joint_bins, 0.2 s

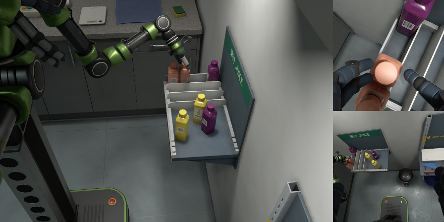R joints 89 90 139 -26 74 -24, 218 -249 1704, 63 20 -75, 11 -98 -17, 126, tips 0 -75 146, 12 74 147, -12 74 147. L joints 27 13 96 42 -91 82, 597 398 1080, 37 15 -92, 35 -94 -1, 44, tips 0 31 145, 12 -30 147, -12 -30 146. Torso joints 823. Base. Camera 400 -858 2090, 6 68 -73, 100 -9 0

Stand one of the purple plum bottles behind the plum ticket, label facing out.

128 128 128 128 128 128 255 128 128 128 128 128 128 128 128 128 128 133 137 129 115 135 88 128 128 128 128 128 128 128 128 128 128 128 128 128
